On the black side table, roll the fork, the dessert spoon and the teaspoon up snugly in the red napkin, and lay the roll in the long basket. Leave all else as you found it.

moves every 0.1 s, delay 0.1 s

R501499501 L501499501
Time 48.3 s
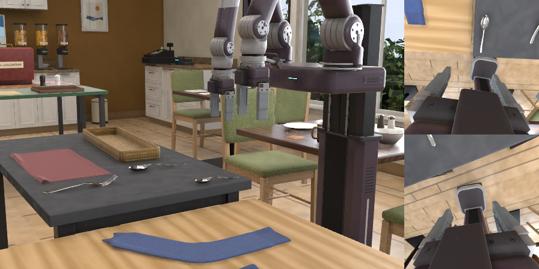C510 R515558659500600500459500591094e532436679 L533545580501600500459500591094e565430603

B503497501
B510491505
B520482510
B530474514
B539466517
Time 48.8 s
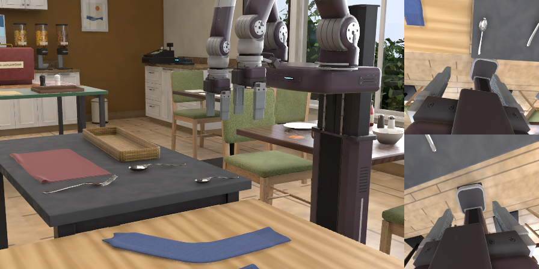C510 R510557660499600500457500590094e527436679 L530545581500600501457499590094e560430604

B544461520
B548459522
B548459523
B546460522
B542463519
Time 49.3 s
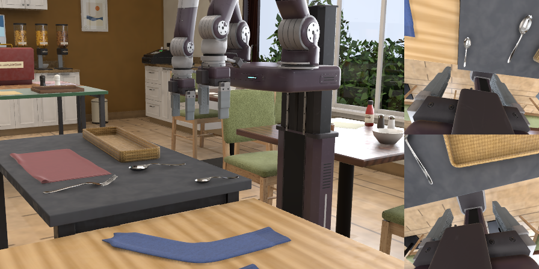C510 R480558662500600500451500587094e498436682 L505545584501600501450500587094e537430610

B536469516
B527477513
B517485508
hold
hold
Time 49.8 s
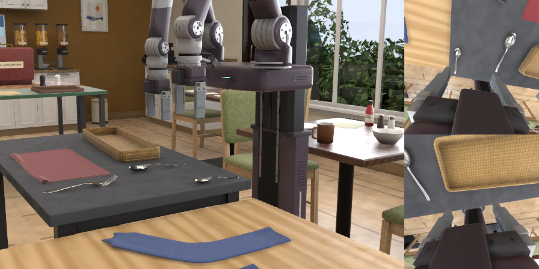C510 R462558662500600500447500585094e477435683 L491545586501600500446500584094e520430613

R503498498500497500460 L503499499500500500460 B500500500
R501499489500481500460 L497500493500500500460
R497500479500463500460 L489501486500500500463
R497501474500454500475 L485501478
R500499473500453500500 L484500471
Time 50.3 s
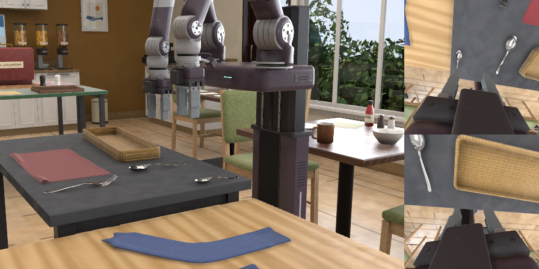C510 R462557656500600500420500560038e477437681 L489546581501600501446500584037e518432611

R502498474500453500500 L485500469499501501500
R502498475500453500500 L485499469
R501499474500453500500 L487500475
R500499474500453500500 L490500483
R500499474499453500500 L495500492
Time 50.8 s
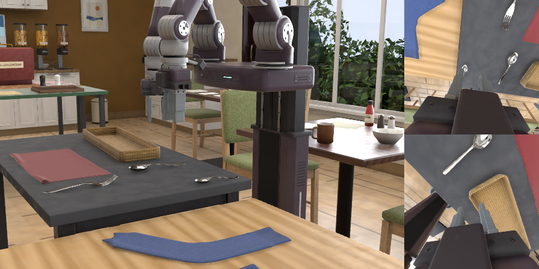C510 R463557641500600501402500478036e479441675 L482546566500600501447500585036e515439603

R500499475499453500500 L499498498
R500499475499453500500 L500498501
R501498474500453499500
R500498474500453499500
R500499474499453500500
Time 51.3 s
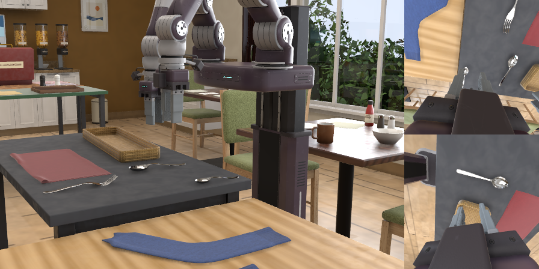C510 R463556627500600501454501411036e480446669 L481546564500600500447500585036e514441602

R500499474499453500500
R500499474499453500500
R500499474499453500500
R500499476499456500500
R501499485499472500500
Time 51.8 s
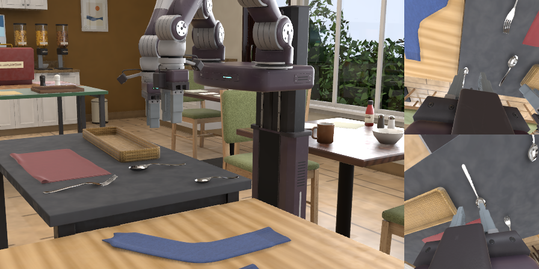C510 R462556612500600501537501407036e481454662 L481546564500600500447500585036e514441602

hold
R500499501
hold
hold
hold
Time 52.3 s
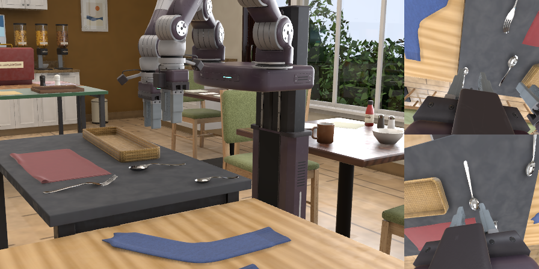C510 R462556609499600500552500415036e481456661 L481546564500600500447500585036e514441602

R500499502 L501498502
R500498503
hold
hold
R501499501
hold
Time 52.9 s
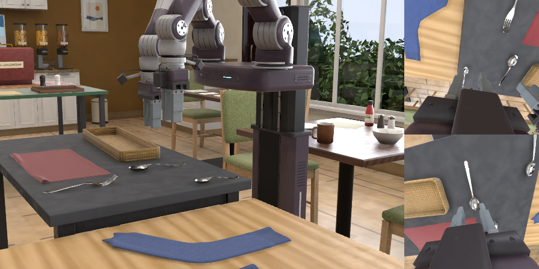C510 R462556610499600500552500414036e481456661 L481546565500600500447500585036e514440603

R501501501 L500501501
R500506502e499508499 L500506502e500508499
R500514502e499516499 L501513502e500516499
R500522502e499523499 L501520501e499522499
R500525501e499525498 L500524501e498524497
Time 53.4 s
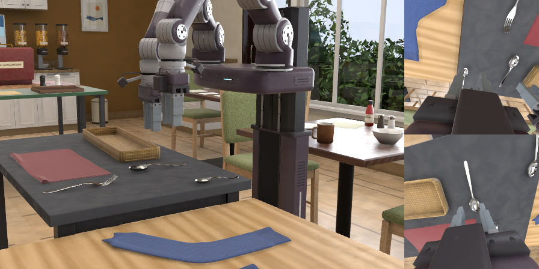C510 R462559610499600500552500414036e481459661 L481549565500600500447500585036e514443602

R500521501e499522498 L500521501e499522498
R501518501e499520499 L500518501e500520499
R501517502e500520500 L500517502e500520499
R501518502e499521500 L501519502e499521499
R500518501e499521499 L500518501e500520499
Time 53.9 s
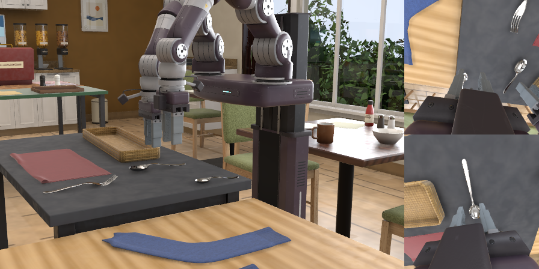C510 R463571610499600500552500414036e481470661 L481561565500600500447500585036e514455602

R500518501e499520499 L500517501e500520499
R500517501e499520499 L500517501e500519500
R500515502e500518500 L501515502e501518500
R500509501e500514501 L501509502e502514501
hold
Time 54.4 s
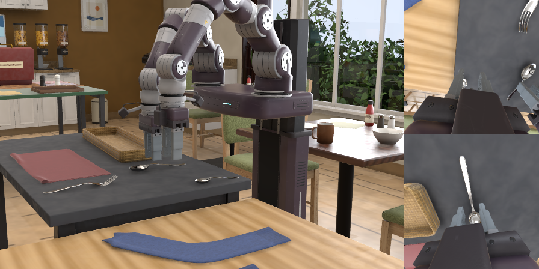C510 R462581610499600500552500414036e481480661 L481571565500600500447500585036e514464602

hold
R501499502
hold
hold
R501500501
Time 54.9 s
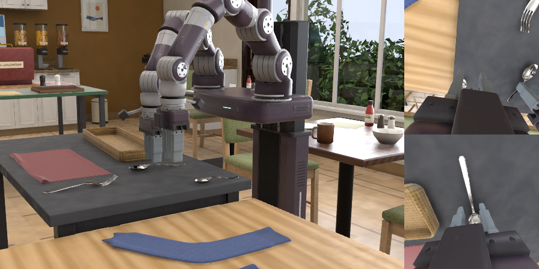C510 R463582610499600500552500414036e481481661 L481572565500600500447500585036e514466603

R502502501
R502503501
R503504501 L500499501
R503504501500500499500
R503504501
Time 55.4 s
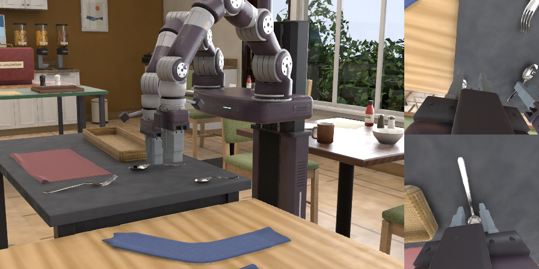C510 R464583610500600500552500414036e482482661 L481572565500600500447500585036e514466603

R502504501
R502504501
R501504501
R500505501
R500505501
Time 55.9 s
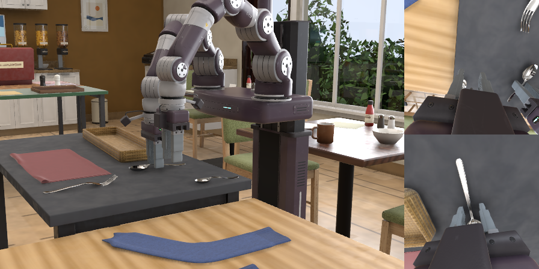C510 R464586609500600500552500414036e482484660 L481572565500600500447500585036e514466603

R500505501
R501505501
R501505502
R500499501
hold
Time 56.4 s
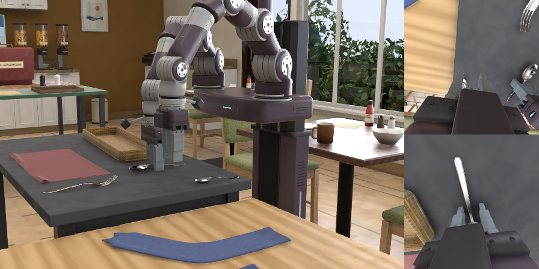C510 R464588609500600500552500414036e481486659 L481571565500600500447500585036e514466603

R500499501
hold
R501499502
hold
R501499502500500500464
R500498501
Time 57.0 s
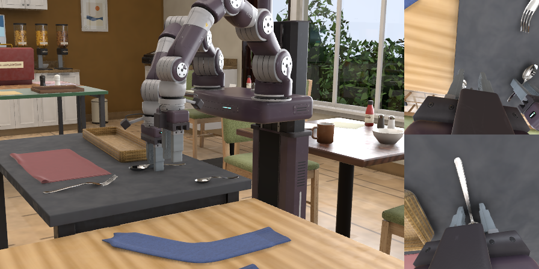C510 R464588609500600500552500414036e481486659 L481572565500600500447500585036e514466603

R500497501
hold
hold
hold
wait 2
R500486501
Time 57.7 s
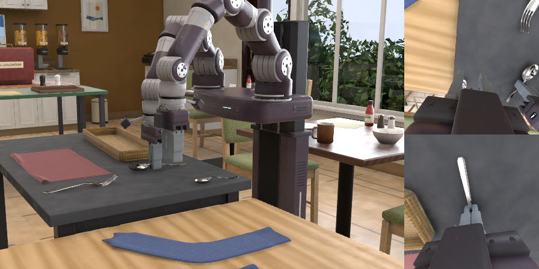C510 R464588609500600500552500414006e481485659 L481572565500600500447500585036e514466603

R500472502
R495461507500505500500
R489459514500513500500
R482470522501526500500
R476485528501538500500
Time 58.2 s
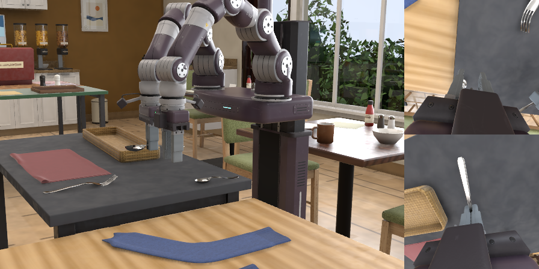C510 R461572613500600499540499408006e481475664 L481572565500600500447500585036e514466603

R472495532501544500500
R470498534500545500500
R470499536500546501500
R470499536501546501500
R470498535501545500500
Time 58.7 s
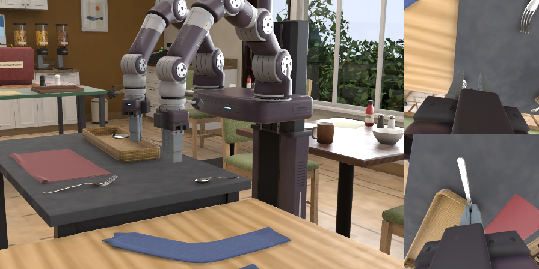C510 R446570630500600499462499407006e474468674 L481572565500600500447500585036e514466603

R470499534500544500500
R475500529500537501500
R482499521501526501500
R491499512501514500500
hold
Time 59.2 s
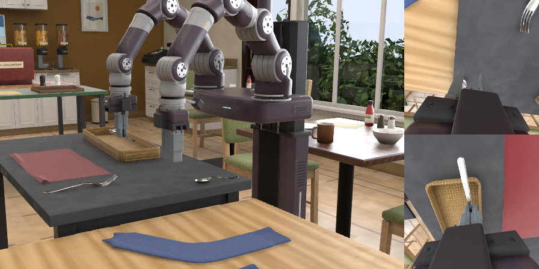C510 R433570644500600499415500448006e466465682 L481572565500600500447500585036e514466602

hold
hold
hold
hold
B506497500
B517491500
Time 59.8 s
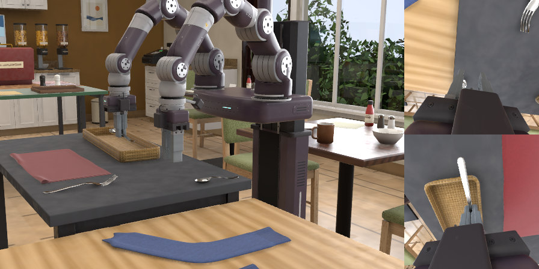C510 R433570644500600500414500449006e466465682 L481572565500600500447500585036e514466603

B529484500
B539478500
B548474500
B553471500
B555470500
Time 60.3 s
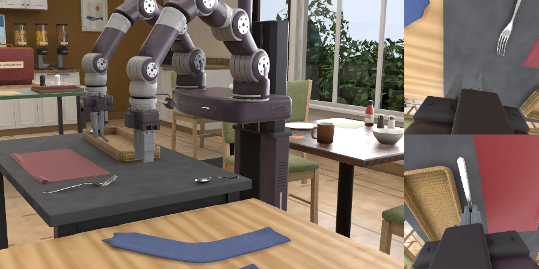C510 R411570643500600499414500449006e447465681 L459572563500600500447500585036e495466601

B555470500
R502498502 B552472500
B546475500
B538480500
B527486500
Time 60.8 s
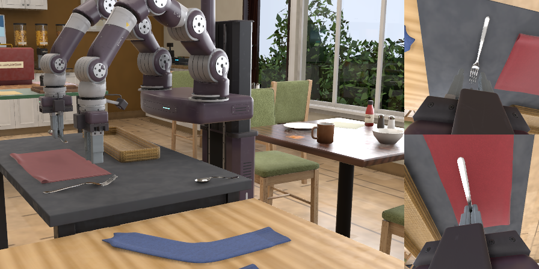C510 R380570641501600500414500449006e416465679 L428572561500600500447500585036e465466599

B515492500
hold
hold
hold
hold
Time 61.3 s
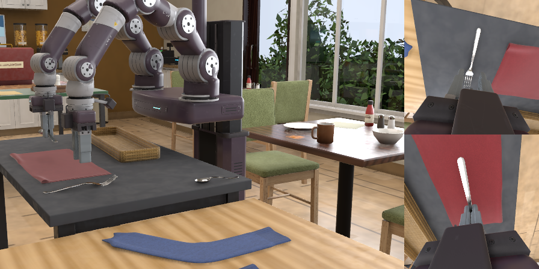C510 R375570640500600499414500449006e408464679 L423571561500600500447500585036e456466599

hold
hold
hold
hold
hold
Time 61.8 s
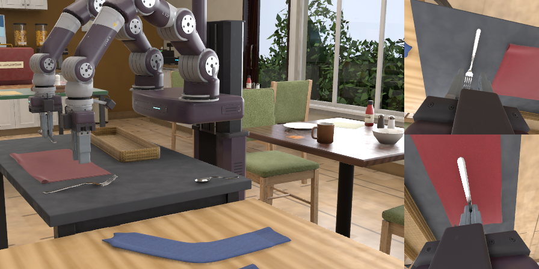C510 R375570640500600500414500449006e407465679 L422572561500600500447500585036e456466599

hold
L502510502500501500500
L505520504500502500500
L505523504
L502519502
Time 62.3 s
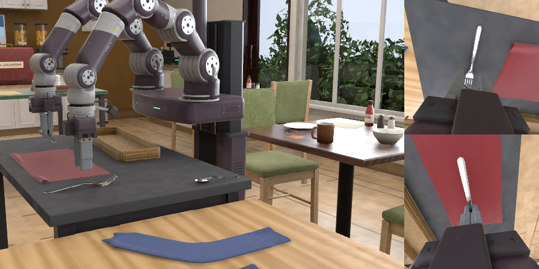C510 R375570640500600500414500449006e407465678 L424577562500600500448500586036e455468598

L501511501
hold
hold
L500499502
hold
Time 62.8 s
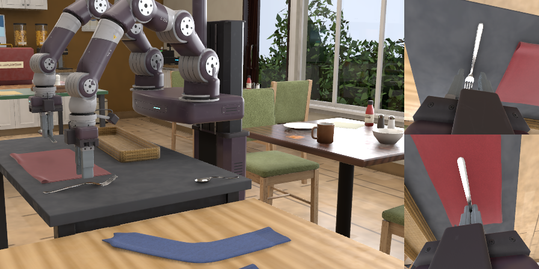C510 R375570640500600500414500449006e407465678 L424582562500600500448500586036e454471596

hold
hold
L501501501
L501503501
L500503501
L500502501
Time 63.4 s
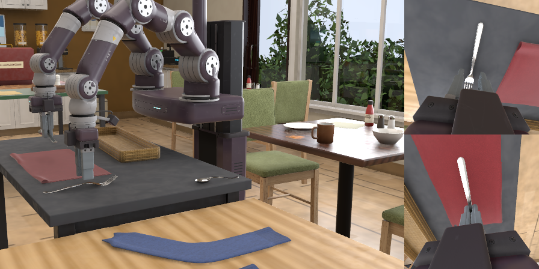C510 R375570640500600500414500449006e407465678 L424583562500600500448500586036e454472596

L500503502
L500503502500501500500
L500504501
L501504501
L501505501
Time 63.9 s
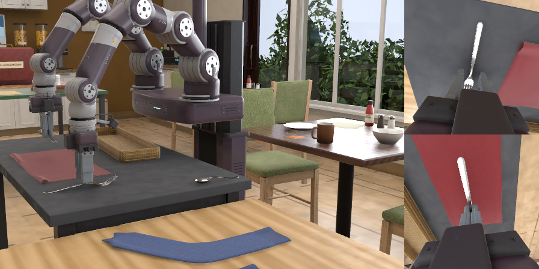C510 R375570640500600500414500449006e407465678 L424585562500600500449500586036e453474595

L501505501
L500505501
L500504501
L500504501
L501505501
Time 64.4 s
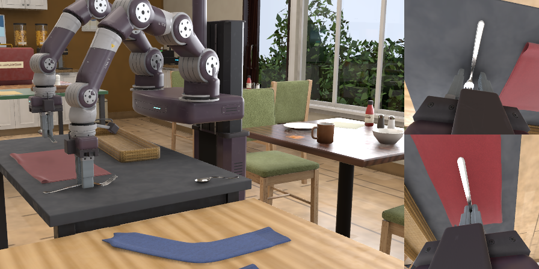C510 R375570640500600500414500449006e407465678 L424588562500600500449500586036e452476594

L501505501
L500505501
L500499501
hold
hold
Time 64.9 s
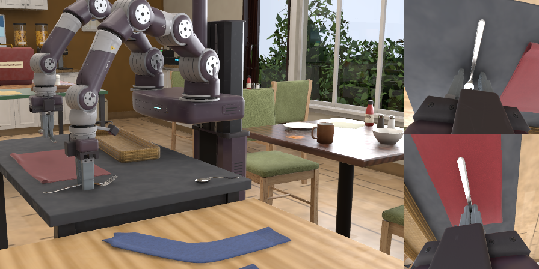C510 R375570640500600500414500449006e407465678 L424589562500600500449500586036e452477594

hold
hold
hold
L500498501499500500464
L500497501
L501497501500500500500
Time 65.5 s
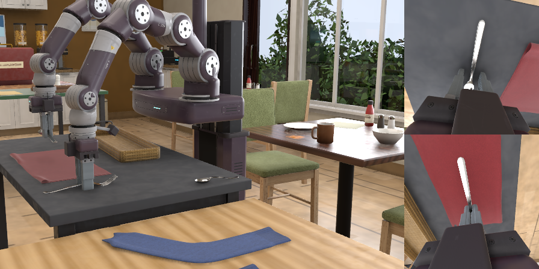C510 R375570640500600500414500449006e407465678 L424589562500600500449500586024e452477594

hold
hold
hold
hold
R501510501 L500486502
R501521500500501500500 L500471503500501500500
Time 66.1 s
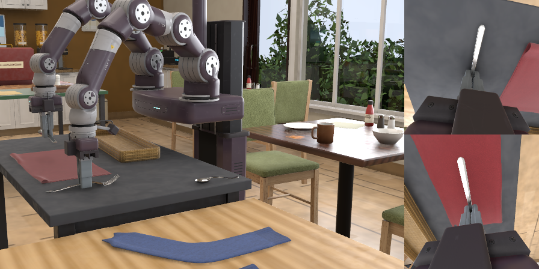C510 R375570640500600500414500449006e407465678 L424589562500600500449500586007e452476594

R501525500 L496460510500507500500
R501521501 L492458520500515500500
R500512501 L486470533500528499500
L482485544500540499500
L479495550501546499500
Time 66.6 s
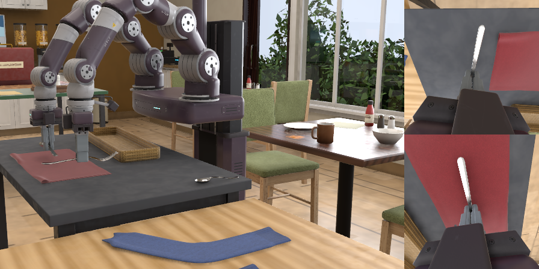C510 R375580640501600500413500450006e405472675 L420572569500600499469501595007e454464603

L478498552501548500500
L478500552501548500500
L478500552500548500500
L479501550500547500500
L481504545501545500500
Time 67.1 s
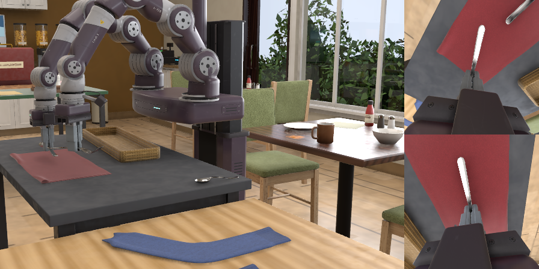C510 R375581640500600500413500450006e405472675 L409572595501600499552501586007e448461618

L486512534501531500500
L492521521501516501500
L497523510
L500518504
L500509501
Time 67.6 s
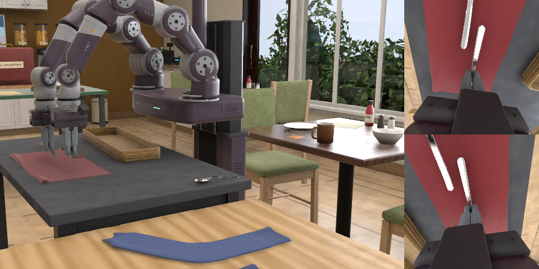C510 R375581640500600500413500450006e405472675 L402579610500600500585500553007e441466624

L501503501
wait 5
R501499500
hold
hold
hold
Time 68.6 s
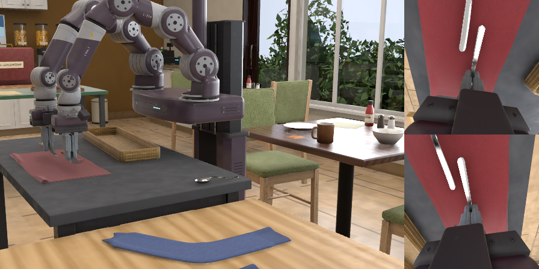C510 R375581639500600500413500450006e405472675 L402582610500600500585500553007e440467624

R506507499 L495506502
R511513497 L491513504500500499500
R509514497 L493514503
R503510499 L497510501
R501505501 L500504501
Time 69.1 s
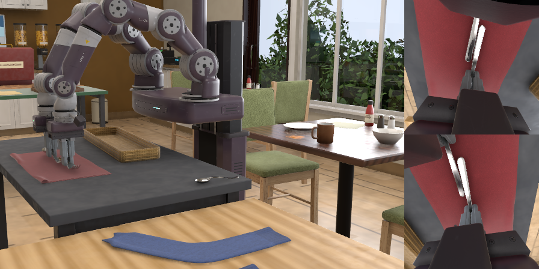C510 R378586638500600500413500450006e405474673 L399587611501600500585499553007e436472624

R501501501499501500510 L501501501499500501510
R501499501500501500507 L501499501499500500506
hold
hold
hold
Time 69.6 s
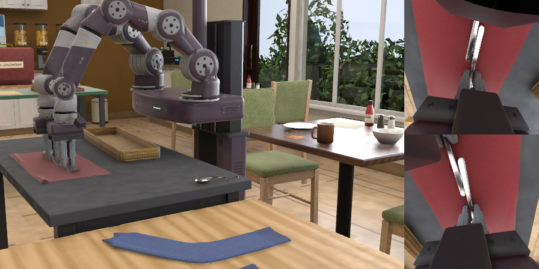C510 R378587638501600500413500451013e405475672 L399588611501600499585500553013e436473624

hold
hold
R501490500 L501486500
R499481500499500501522 L503473500500500500523
R492475501500499501500 L514462497500495501500
R482474502500499500500 L528460492500490500500
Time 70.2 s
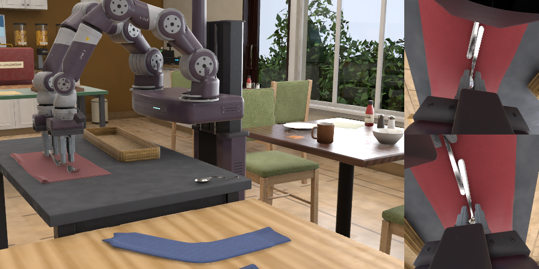C510 R377583638500600499413500451033e406473674 L399583611501600499585500553015e438469625

R470481501500499500500 L543472486501483500500
R462492500500498500500 L554489483501478499500
R459499500 L560499481500475499500
R459501501500498501500 L561500481500475499500
R463505502500498501500 L562499482500475499500
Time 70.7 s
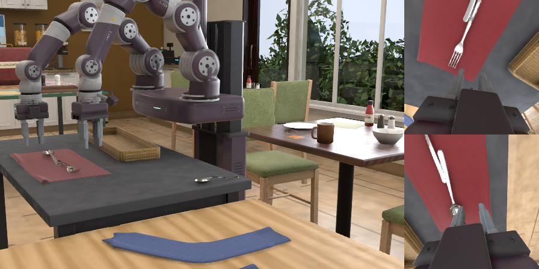C510 R362576638501600499414500449035e399474677 L422572603500600500564500577036e455455622

R469509502 L563500482500475499500
R481513501 L562500482500475499500
R493514500 L562500481500475499500
R500509500 L562500481499475499500
L562500481499476499500
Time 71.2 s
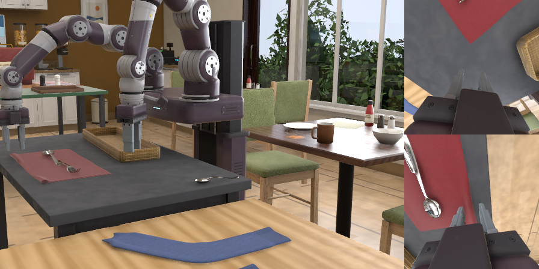C510 R348581639500600500415500447035e392485677 L454572594499600501524499597036e472450614

L563500482500476498500
L563500482500475498500
L562500482500475498500
L562500482500475498500
L561503482499475498500
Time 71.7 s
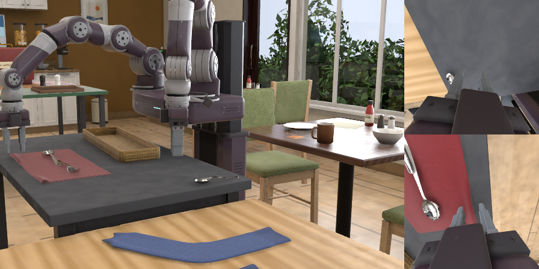C510 R348581639500600500415500447035e392485676 L485572584498600501480499598036e491449608

L556508484499476498500
L538517490500484498500
L520525495
L508524499
L502518501499500499500
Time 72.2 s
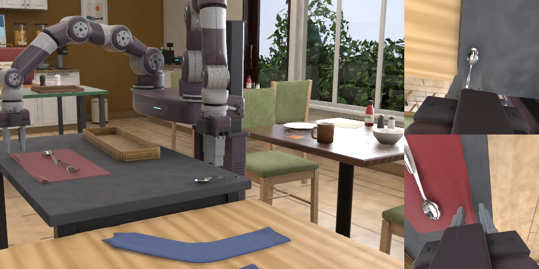C510 R349581639500600500415499447035e392485676 L508579577499600501450498586036e505456599

L501509502
L501503501
hold
hold
hold
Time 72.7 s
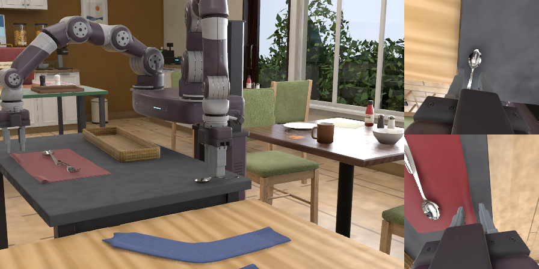C510 R348581639500600500415499447035e392485676 L508584577500600501450499586036e506460595

L501500502
L502501504499501500500
L503502504499502500500
L503503504499502500500
L502504503
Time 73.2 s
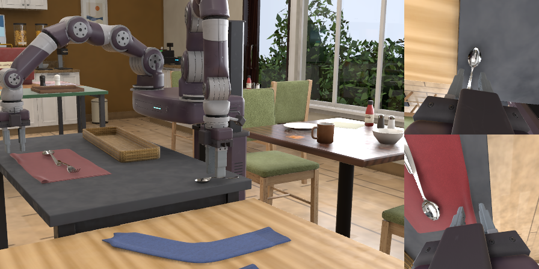C510 R348581639500600500415499447035e392485676 L509585578500600500451500587036e506460595

L501504502500501500500
L501504501
L501505501
L500505501
L500505501
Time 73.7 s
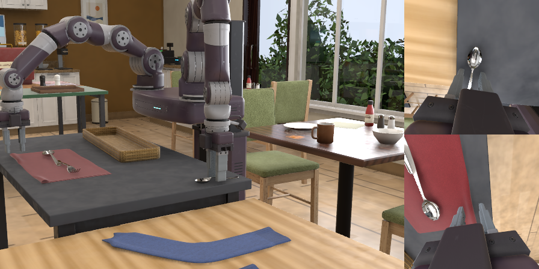C510 R348581639500600500415499447035e392485676 L509588578500600500452500588036e507462594

L500505501
L501505501
L500499501
hold
hold
